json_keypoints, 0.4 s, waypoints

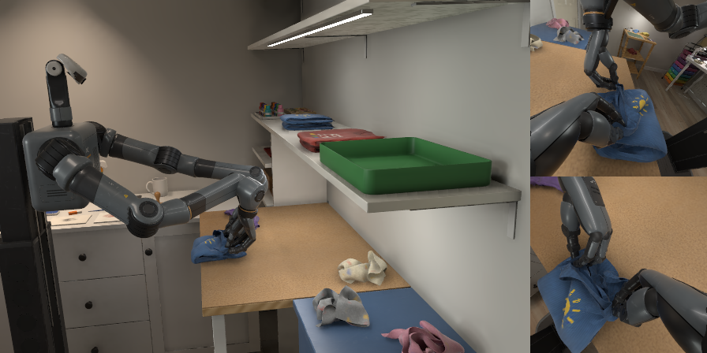R 554 -88 885, -74 6 -67, 64 33 -69, 0, tips 16 47 122, 24 57 124, 6 58 125, -13 51 121. L 555 57 886, -74 6 -67, -16 95 26, 1, tips 15 -50 121, 25 -65 125, 6 -70 123, -14 -63 121. Base. Camera 463 -1634 1463, 14 97 -22, 99 -15 -4
{"right": {"points": [642.8, -94.5, 964.8, 547.3, -91.2, 891.5, 560.2, -84.5, 877.7], "thumb": [16.4, 47.2, 122.0], "index": [24.4, 57.0, 124.3], "middle": [5.6, 57.6, 125.3], "ring": [-12.9, 51.1, 121.2]}, "left": {"points": [644.1, 50.1, 965.7, 553.2, 66.8, 888.3, 556.5, 47.0, 883.0], "thumb": [15.4, -50.3, 121.4], "index": [25.2, -65.4, 124.9], "middle": [5.6, -69.9, 123.4], "ring": [-14.0, -63.3, 120.6]}, "base": [0.0, 0.0, 0.000]}

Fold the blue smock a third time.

{"right": {"points": [646.2, -95.4, 967.8, 550.1, -92.0, 895.3, 562.8, -85.3, 881.5], "thumb": [17.4, 38.2, 122.0], "index": [24.4, 60.9, 123.3], "middle": [5.6, 63.6, 124.3], "ring": [-13.9, 61.1, 121.2]}, "left": {"points": [647.0, 50.0, 967.8, 556.2, 66.4, 890.4, 559.4, 47.3, 885.2], "thumb": [17.4, -38.3, 122.4], "index": [25.2, -63.3, 123.9], "middle": [5.6, -67.9, 124.4], "ring": [-14.0, -68.3, 120.5]}}
